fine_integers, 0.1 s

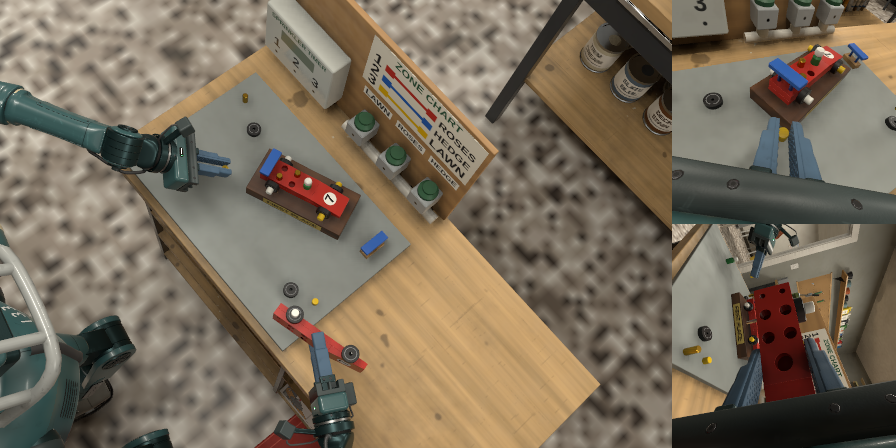R 514 -142 172, 28 96 0, 1 -1 100, 44. L 519 245 103, 77 -28 -58, -34 -94 0, 12. Base. Camera 299 -289 1420, 26 24 -94, 88 -46 12
51406,-14193,17181,3088,20717,20822,4370,51920,24522,10328,26177,-4626,13591,1200,0,0,0

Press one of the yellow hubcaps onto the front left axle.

51407,-14205,17193,3083,20708,20835,3398,52950,19594,12128,25970,-5058,13485,0,0,-26,5
